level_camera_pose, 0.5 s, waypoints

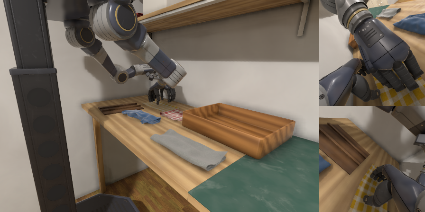R -32 268 1084, -1 100 2, -62 -2 78, 56, tips 15 11 125, 21 82 125, 4 82 125, -13 83 122, -28 85 109. L 46 267 1138, 1 100 -1, -62 1 78, 56, tips 15 -11 124, 21 -82 125, 4 -82 125, -13 -83 122, -28 -85 109. Base. Camera 1070, 0 27 96, 100 -1 0
R492567521499600502438498578056t500500500i500500500m500500500r500500500l500500500 L511567534501600499438501578056t500500500i500500500m500500500r500500500l500500500 B500500500

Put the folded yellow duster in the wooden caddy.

R492573521499600501438499578056 L512573535501600499438502578056
